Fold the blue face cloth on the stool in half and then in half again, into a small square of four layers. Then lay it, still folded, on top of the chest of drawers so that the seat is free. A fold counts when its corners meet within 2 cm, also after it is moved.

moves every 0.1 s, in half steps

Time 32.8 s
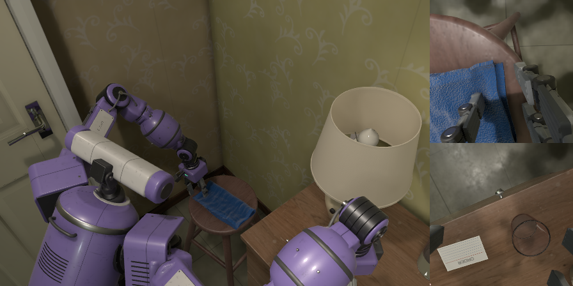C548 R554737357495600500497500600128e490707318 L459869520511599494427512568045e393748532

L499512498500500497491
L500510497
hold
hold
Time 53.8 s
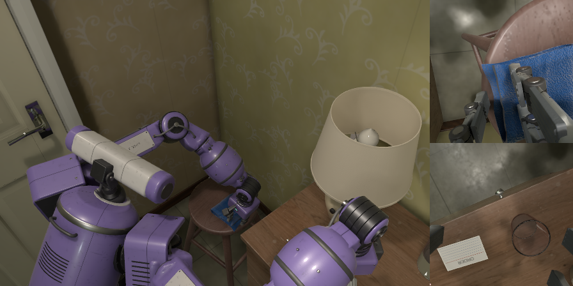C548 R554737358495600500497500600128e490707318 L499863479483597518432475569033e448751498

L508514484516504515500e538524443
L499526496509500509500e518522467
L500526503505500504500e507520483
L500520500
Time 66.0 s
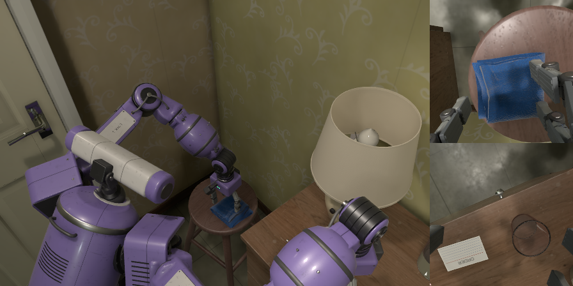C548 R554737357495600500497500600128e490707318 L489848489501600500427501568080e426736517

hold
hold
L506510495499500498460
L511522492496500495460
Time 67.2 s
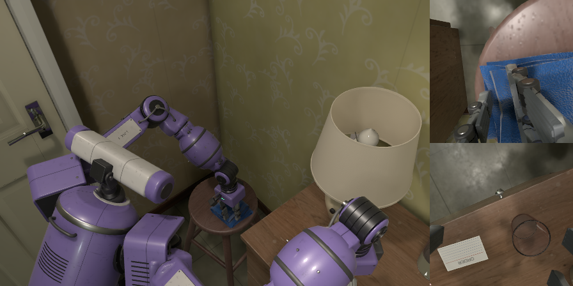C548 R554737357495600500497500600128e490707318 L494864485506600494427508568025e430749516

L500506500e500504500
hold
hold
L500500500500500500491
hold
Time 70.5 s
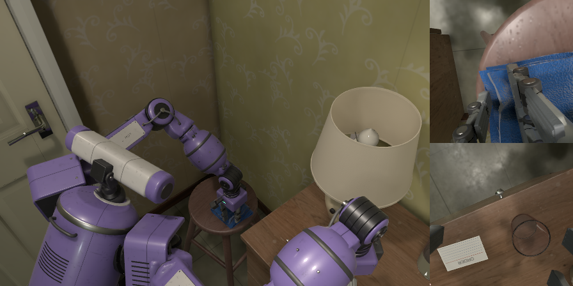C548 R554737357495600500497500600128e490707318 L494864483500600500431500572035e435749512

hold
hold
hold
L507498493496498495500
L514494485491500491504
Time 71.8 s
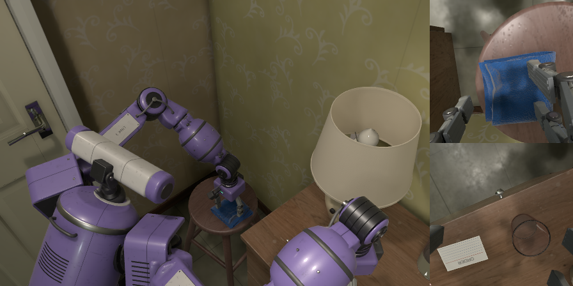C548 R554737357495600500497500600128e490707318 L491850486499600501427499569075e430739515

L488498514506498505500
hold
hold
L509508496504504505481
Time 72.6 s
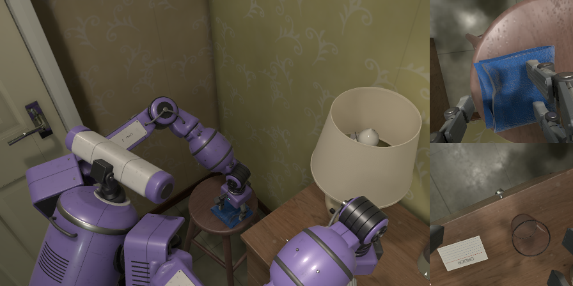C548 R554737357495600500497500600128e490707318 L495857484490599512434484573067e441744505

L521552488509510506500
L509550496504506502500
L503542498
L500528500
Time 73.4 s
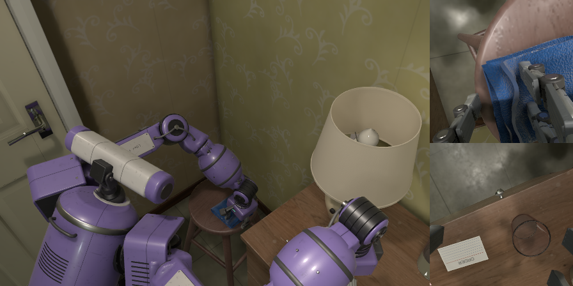C548 R554737357495600500497500600128e490707318 L498869483487598516438479576056e447754499

L498508501
hold
hold
L497508502
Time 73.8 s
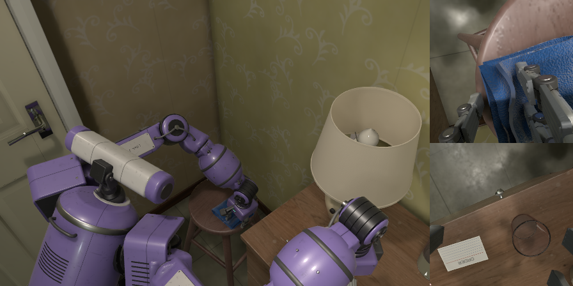C548 R554737357495600500497500600128e490707318 L498869482487598517438479576048e447754499

hold
L495508504500500500489
L493506507
L491504509497500500487
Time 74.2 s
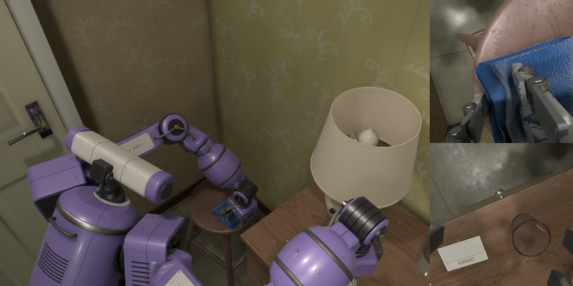C548 R554737357495600500497500600128e490707318 L498869483487598517438479576037e447754499

L491504509
L491504509499500498490
L491504509
L493504507498500501490
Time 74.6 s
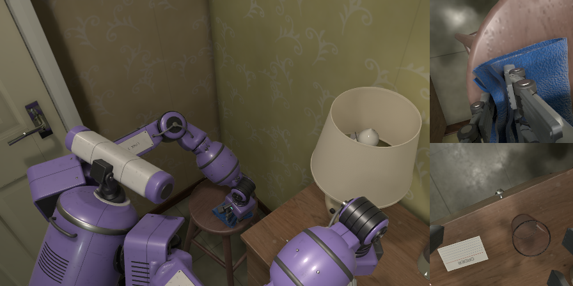C548 R554737357495600500497500600128e490707318 L496868485488598517438479576020e445753501

L491506509
L491504509500498500493
L490504510500498500494
L490506510
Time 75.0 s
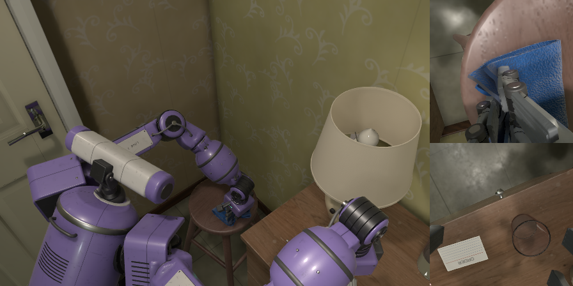C548 R554737357495600500497500600128e490707318 L495868487487598517438479576007e444753502

L490506510
L491504509
hold
L495498504
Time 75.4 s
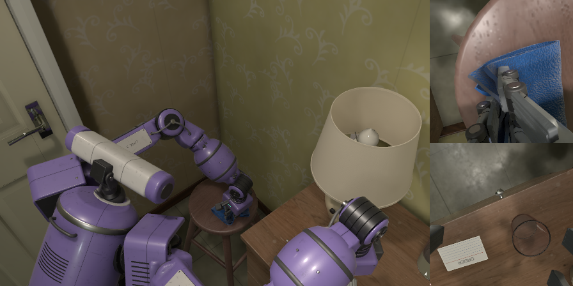C548 R554737357495600500497500600128e490707318 L494868488487598516438479576007e443752503

L495488504499500498500
L494470505496500498500e488472514
L493452507495500496500e480456520
L493438510494502495500e470450527
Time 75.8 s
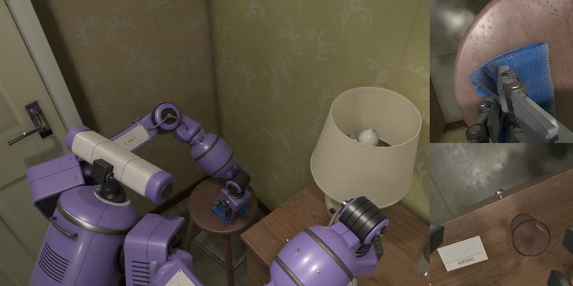C548 R554737357495600500497500600128e490707318 L493861489489598514438482576006e441746506

L491428511491502494500e457446533
L488424514490502493500e450446536
L488422514489504491500e443446537
L489432513490504493500
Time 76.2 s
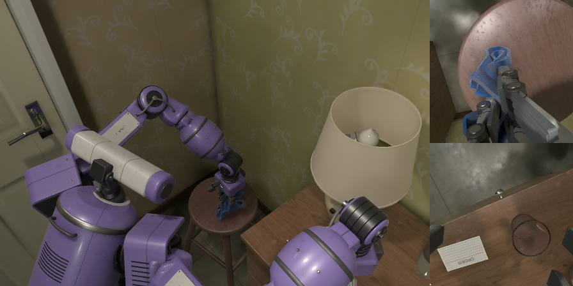C548 R554737357495600500497500600128e490707318 L490845492495600507439491579006e430734514

L493448510491502494500
L493470507493500497500
hold
L500498500
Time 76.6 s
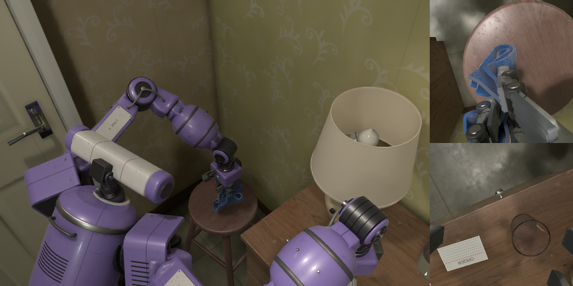C548 R554737357495600500497500600128e490707318 L489837493498600503439497579006e423730518

hold
hold
hold
hold
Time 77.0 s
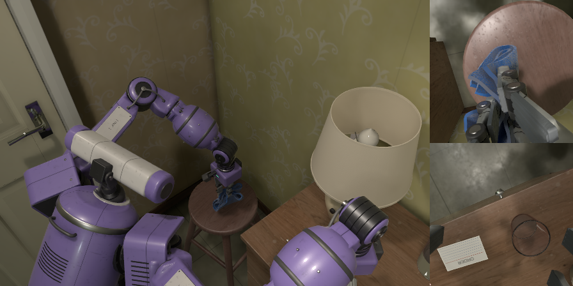C548 R554737357495600500497500600128e490707318 L489837493498600503439496579006e424730517

hold
hold
hold
hold
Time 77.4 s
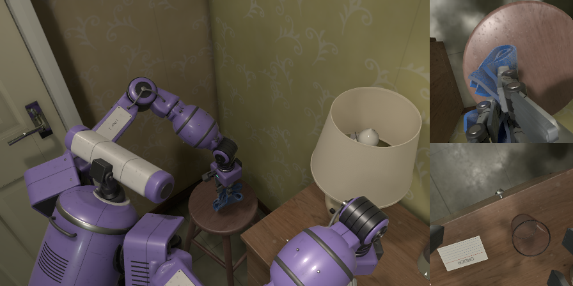C548 R554737357495600500497500600128e490707318 L489837493498600503439496579006e424730517

hold
hold
hold
hold
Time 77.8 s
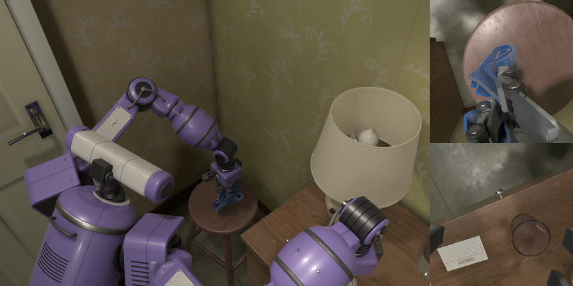C548 R554737357495600500497500600128e490707318 L489837493498600503439496579006e424730517

hold
L503484493499500498500
L504466482498500497500
L508442470495500496500e492466496
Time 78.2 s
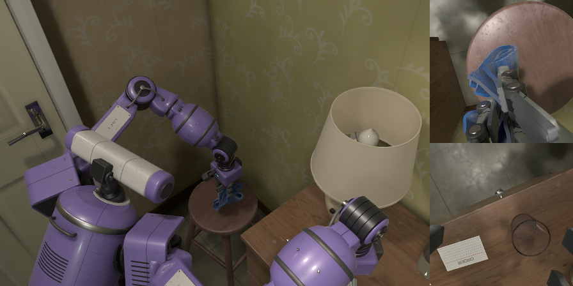C548 R554737357495600500497500600128e490707318 L489834492499600502439498579006e423728517

L508424460492500496500e488458494
L509414454492500496500e485456493
L510412453494500495500e487454489
L511416450494502495500e490462490
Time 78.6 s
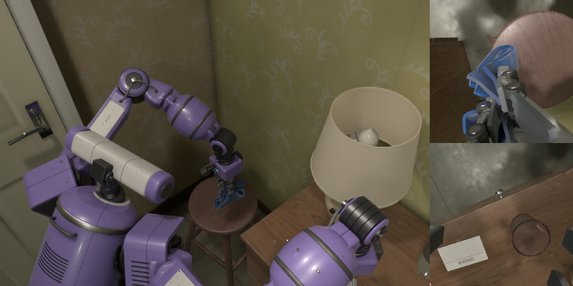C548 R554737357495600500497500600128e490707318 L491815482503600498439504579006e420718515

L512418449491500494500e490486500
L510418446489500495500e490502507
L511420443491500494500e494502505
L514424441490500493500e499490496
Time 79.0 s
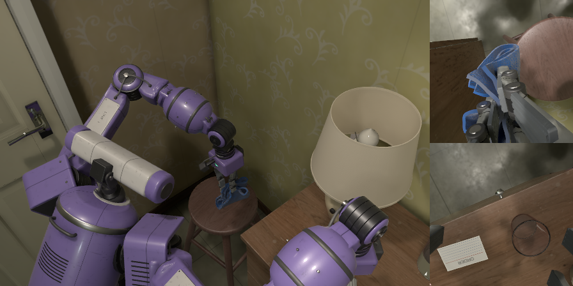C548 R554737357495600500497500600128e490707318 L494797470507599491440511579006e418716516

L514426438490500493500e505498496
L515426435490500493500e510498493
L515434432490500493500e517502490
L523440429491502494500e530506483
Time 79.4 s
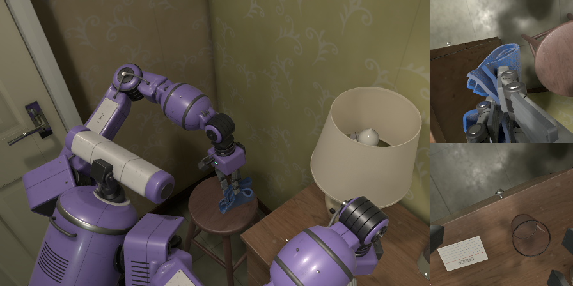C548 R554737357495600500497500600128e490707318 L497781455513598485441520578006e420715514

L531446431492500496500
L540456432495500496500e547498463
L547464432e560508454
L551480434
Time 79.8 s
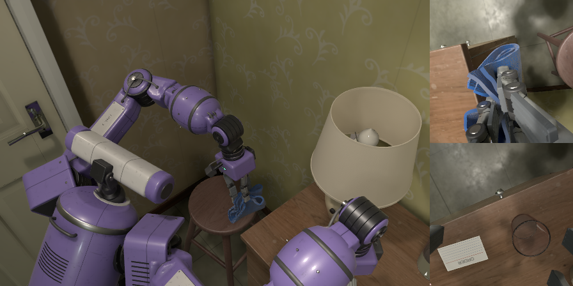C548 R554737357495600500497500600128e490707318 L505770440515597481441524578006e432715505

L551492434
L549500435
L548508436
L547516439e545504440
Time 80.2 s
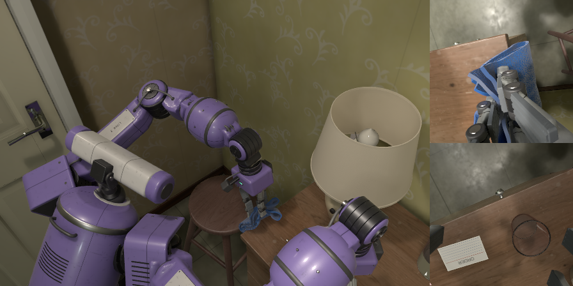C548 R554737357495600500497500600128e490707318 L516770425514597481441524578006e444716492

L545520443e539508445
L540522449e534512451
L534524455e532516455
L532524459e527516458
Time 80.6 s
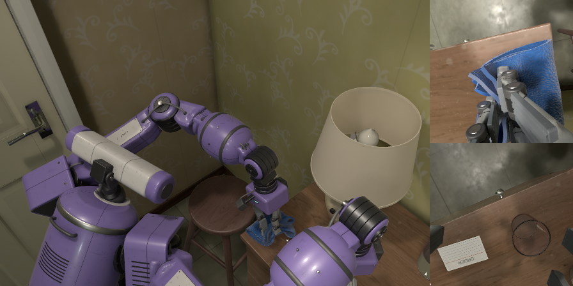C548 R554737357495600500497500600128e490707318 L525775414514597481441523578006e452718480

L527524463e522512462
L520518473
L514510482
L507506490
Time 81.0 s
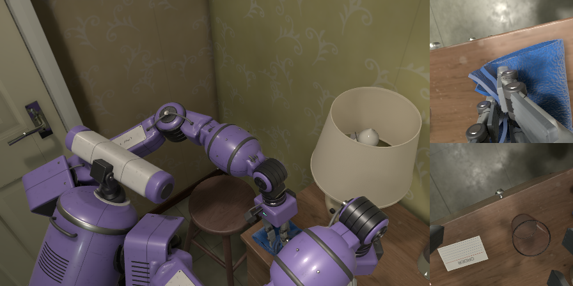C548 R554737357495600500497500600128e490707318 L530779407515597481441524578006e456721473

hold
hold
hold
L502502499498500501514
L504502495498500501534
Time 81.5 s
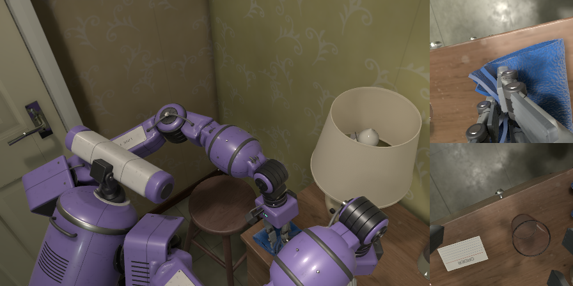C548 R554737357495600500497500600128e490707318 L531779407515597481441524577006e456721472

L506500491
L509496489499500498540
L509496486500500500540
L513496483500500500532
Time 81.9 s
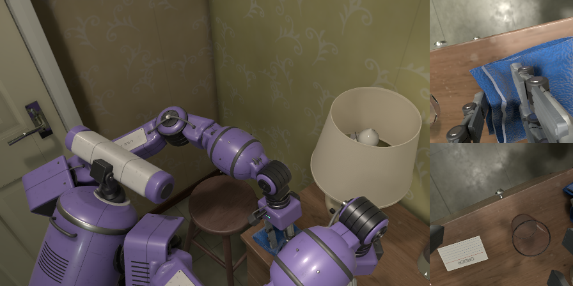C548 R554737357495600500497500600128e490707318 L533777404515597481441524577047e458721469

L513500483
L512498486500500500504
L509474489e505506484
L501450492499500498514e503502493
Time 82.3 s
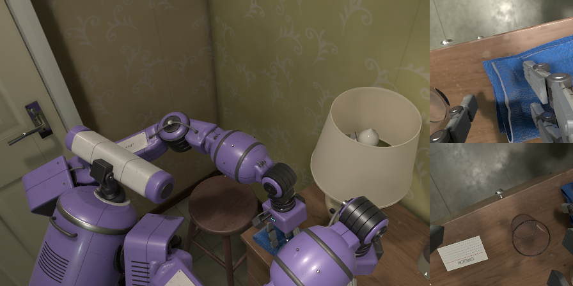C548 R554737357495600500497500600128e490707318 L535775401514597481441524578065e459722464

L488446494e497492502
L475452496500500500528e494488509
L462460495e491492521
L456468494500500500524e493498525
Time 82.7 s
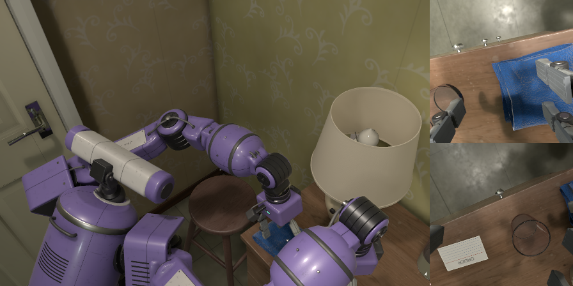C548 R554737357495600500497500600128e490707318 L530764400515597481442524577101e458720466

L462476495e494502522
L472482496
L486490498
hold
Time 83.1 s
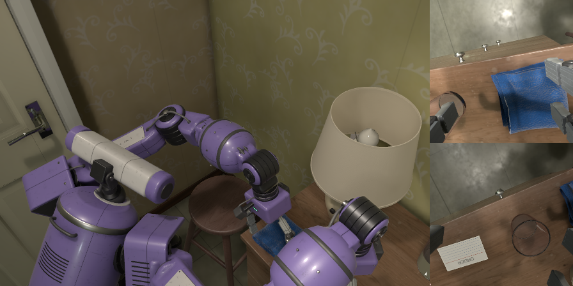C548 R554737357495600500497500600128e490707318 L524760399515597481442525577110e457719469

hold
L500502500
L500502500500500500460
L505508496500500500460
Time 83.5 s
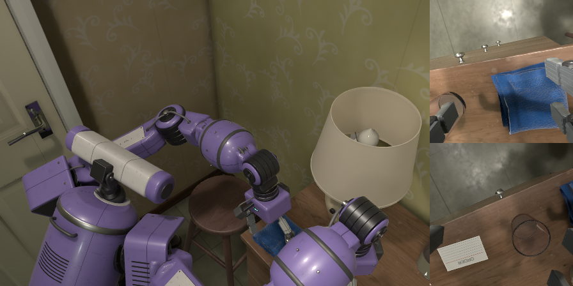C548 R554737357495600500497500600128e490707318 L524760399515597481442524577110e457719469

L513514493500500500460
L517518493
L518518494499500498460
L515518494499500498460
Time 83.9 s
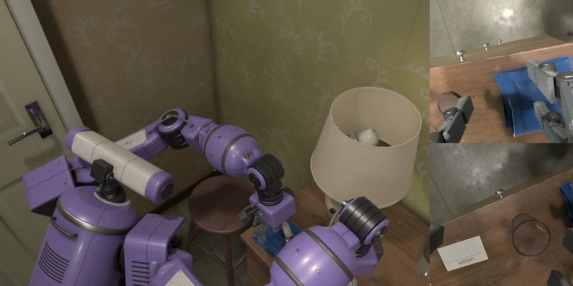C548 R554737357495600500497500600128e490707318 L527763398515597480442525577066e458722467

L515516494499500498460
L517516493499500498467
L514518492
L514518492
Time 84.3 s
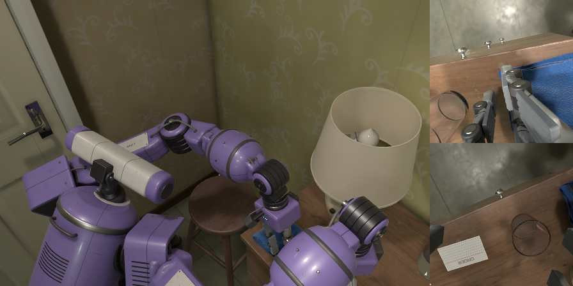C548 R554737357495600500497500600128e490707318 L530767396516597480442526577014e460724464

L515518494
L509524496
L502530499
L500532500
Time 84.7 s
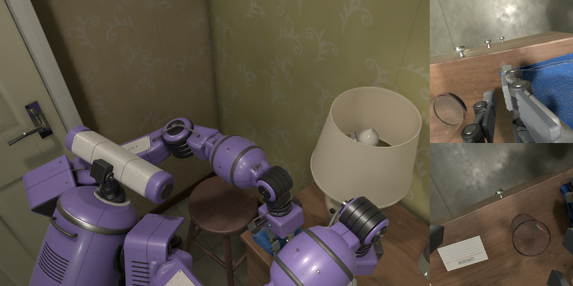C548 R554737357495600500497500600128e490707318 L532772395516597480442526577014e461727463

L501532502
L500530500
L500524500
L500516500e500502503
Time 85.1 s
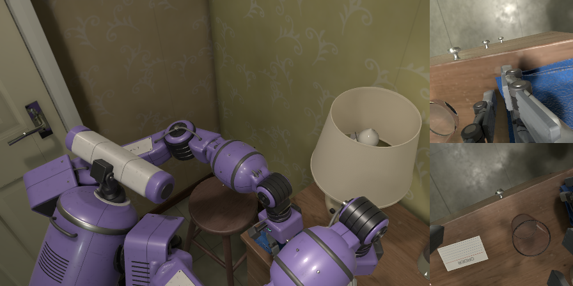C548 R554737357495600500497500600128e490707318 L532779395516597480442526577014e461731465

L500510500
L500500500
L500486500
L500468500
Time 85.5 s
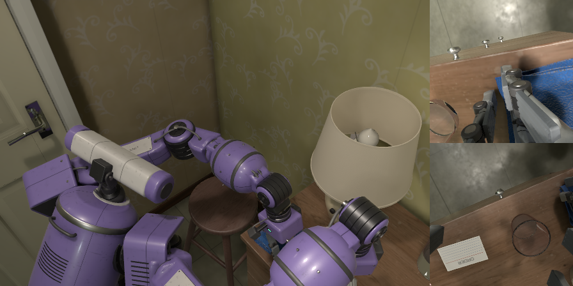C548 R554737357495600500497500600128e490707318 L532778395516597480442526577014e461730464

L498454501500500500508
L496454501
L494462502500500500528
L491472504
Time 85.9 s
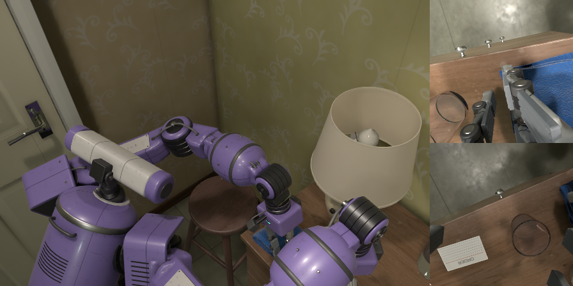C548 R554737357495600500497500600128e490707318 L532768395516597480442526577022e460725463

L486480508501500502540
L483484507
L485484506500500500523
L485484506
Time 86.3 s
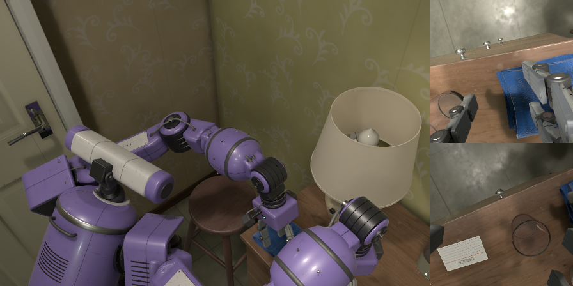C548 R554737357495600500497500600128e490707318 L528764397516597480442525577070e459723466

L485484506501500502531e491484509
L486484508
L485484506501500502521
L486486505
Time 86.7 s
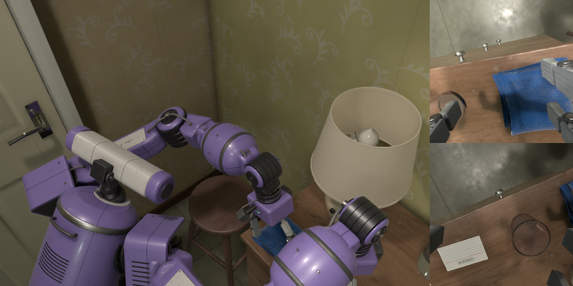C548 R554737357495600500497500600128e490707318 L525761398515597481442524577108e457720468

L491490504
hold
hold
hold
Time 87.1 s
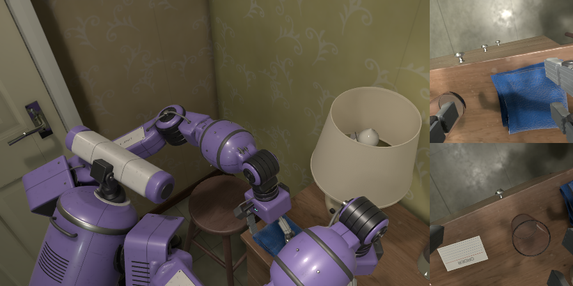C548 R554737357495600500497500600128e490707318 L524760399515597481441524577110e457720469

L490490510500500500503
L478478524500500500509
L465468537
L457460546500500500512
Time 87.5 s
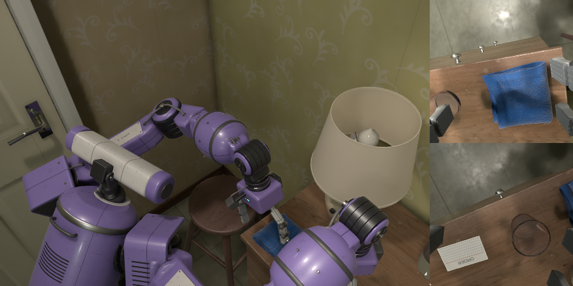C548 R554737357495600500497500600128e490707318 L518754405516597481442524577120e454718475

L454456548e468476551
L455458547500500503503e467478546
L464464539
L476476528
